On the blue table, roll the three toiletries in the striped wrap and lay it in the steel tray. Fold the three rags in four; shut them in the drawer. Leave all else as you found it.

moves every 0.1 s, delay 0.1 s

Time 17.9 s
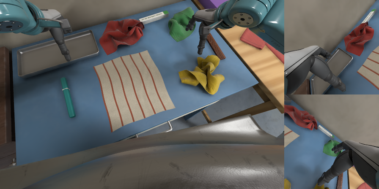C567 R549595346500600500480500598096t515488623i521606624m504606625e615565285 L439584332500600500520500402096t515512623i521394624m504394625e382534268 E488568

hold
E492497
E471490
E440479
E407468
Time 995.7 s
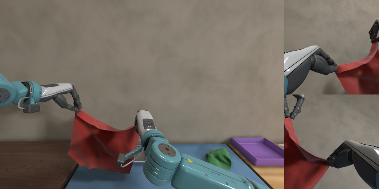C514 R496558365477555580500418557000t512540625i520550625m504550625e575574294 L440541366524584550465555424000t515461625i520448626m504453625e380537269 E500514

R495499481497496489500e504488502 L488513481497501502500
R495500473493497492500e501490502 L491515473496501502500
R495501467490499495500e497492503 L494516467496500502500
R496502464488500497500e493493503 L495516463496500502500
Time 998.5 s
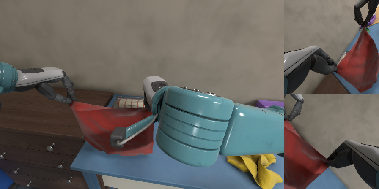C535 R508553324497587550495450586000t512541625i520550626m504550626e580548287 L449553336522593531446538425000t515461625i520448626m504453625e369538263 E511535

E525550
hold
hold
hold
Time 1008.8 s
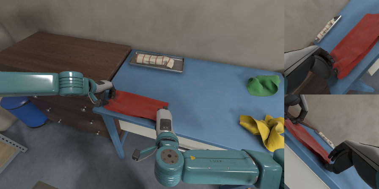C548 R519615320508585553512447584020t516529624i521564625m504564625e585583264 L462618347502600504456504410022t515470623i521432625m504432625e386548297 E517549

Lt500507501
hold
Lt500504501
Rt500497500i500504500m500504500 Lt500504501
R500497498t500494500i500506500m500506500 L500497500
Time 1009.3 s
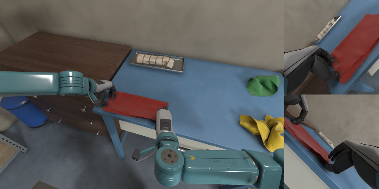C548 R519616320508585553512447584020t516529624i521564625m504565625e585583264 L462618347502600504456504410032t515477624i521430625m504429625e386548297 E517549

R500494495 L500491500
R501491493 L500484500500500500500t501501500
R503488492499499500500 L500480501t500498500
R514486495498499501500 L498480502502501499500
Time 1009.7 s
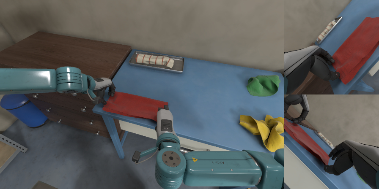C548 R519613317508585552512447584031t515523624i521570625m504570625e586583264 L462613347501600503456504410035t515480625i521430625m504429625e385547297 E517549

R526485500496500501500e526485495 L496482502504502497500
R536484504495500501500e535479492 L494484502506503496500
R542483507494500501500e539476488 L493485503507505496500
R545484508493500501500e540475483 L492486503507505496500
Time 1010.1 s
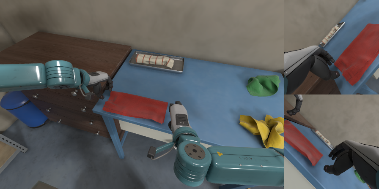C548 R531606317506588547512452587032t515523624i521570625m504570625e596577262 L461606348506599510453511412033t515478625i521430625m504429625e382545293 E517549

R545483509493500500500e537473481 L492486504507504495500
R545483508494500500500e534472478 L493486503507504495500
R545484508494500501500e532472476 L493487503508505496500
R545484508494500501500e528473475 L492487503508505496500
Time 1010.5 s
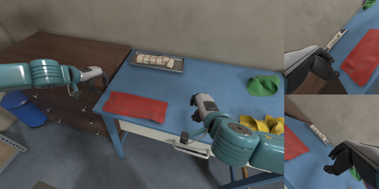C548 R550599320505592539512461591032t515523624i521570625m504570625e612566254 L458599350513597520449524417033t515478625i521430625m504429625e377543286 E517549

R545484509494500501500e524474475 L492487504507504495500
R545483509493500501500 L492487504507504495500
R544484508494501501500 L492488503507504496500
R535487506495501501500 L494490503506504497500
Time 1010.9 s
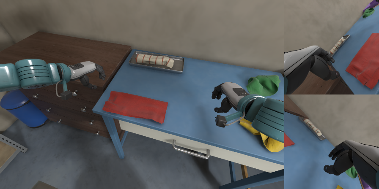C548 R569592324504595530513470595032t515523624i521570625m504570625e623554243 L455594352521593529446536424033t515478625i521430625m504429625e373541280 E517549

R525491505496500500500 L496492502504503497500
R514495503 L498496501502501498500
R505498501
L500500500
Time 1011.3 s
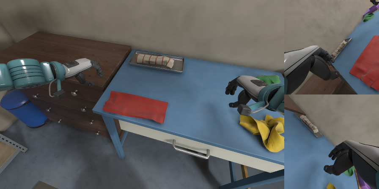C548 R578589325503597525513474596032t515523624i521570625m504570625e626549237 L453591353525591533444542428033t515478625i521430625m504429625e372540276 E517549

hold
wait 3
R499501500
hold
R500501500
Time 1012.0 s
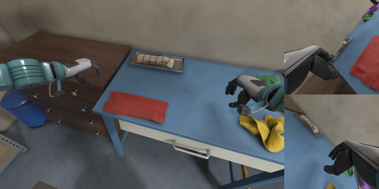C548 R578589325504597525513474596032t515523624i521570625m504570625e626549237 L453591353525591533445542428033t515478625i521430625m504429625e372540276 E517549

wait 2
E491500
E468500
E438500
E415500
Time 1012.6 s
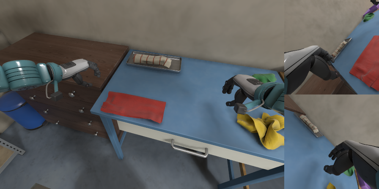C548 R574589328502597525509474596032t515523624i521570625m504570625e626549242 L448591351524591534448542426033t515478625i521430625m504429625e370540271 E515549

E412500
E431500
hold
hold
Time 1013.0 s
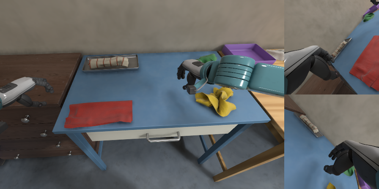C548 R537589348494597525476474594032t515523624i521570625m504570625e614549285 L410591326511591540476542412033t515478625i521430625m504429625e364540224 E495549

hold
hold
hold
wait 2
B503497500
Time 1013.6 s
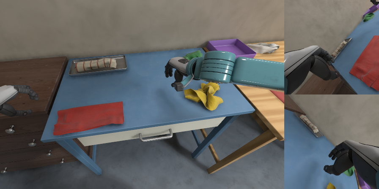C548 R529589350492597524470474592032t515523624i521570625m504570625e611549292 L405591321508591541482542411033t515478625i521430625m504429625e365540216 E491549

B511490500
B521480500
B530470500
B537463500
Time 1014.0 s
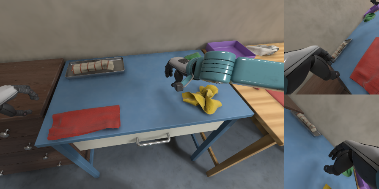C548 R530589350492597525470474592032t515523624i521570625m504570625e610550290 L405591321509591541482542411033t515478625i521430625m504429625e364540214 E491549

B541460500
B542461500
B538464500
B532469500
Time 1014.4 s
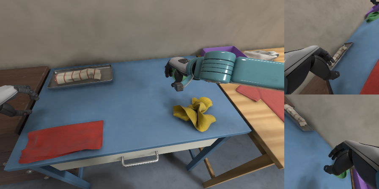C548 R529589350492597524470474592032t515523624i521570625m504570625e609549289 L405591320508591541482542411033t515478625i521430625m504429625e363540213 E491549

B523478500
B512488500
hold
hold
